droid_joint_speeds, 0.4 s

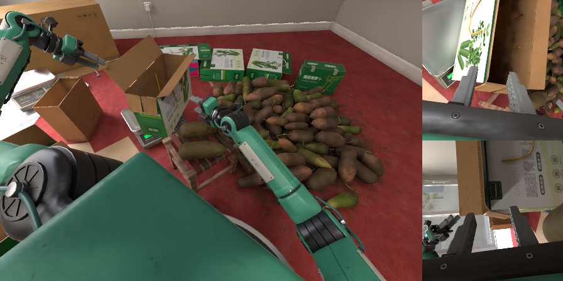R joints 47 -17 -67 75 -128 29 66, 489 427 418, 15 97 -19, 18 -22 -96, 46. L joints 116 115 -92 82 -74 77 0, 349 813 516, 69 -12 -72, 36 -80 48, 40. Torso joints 51. Camera 108 46 839, 50 40 -77, 62 -78 0

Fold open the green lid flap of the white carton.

[0.00, 0.00, 0.00, 0.00, 0.00, 0.00, 0.00, 0.58, 0.00, -0.02, -0.06, 0.00, 0.01, -0.06, -0.01, 0.63, 0.000]
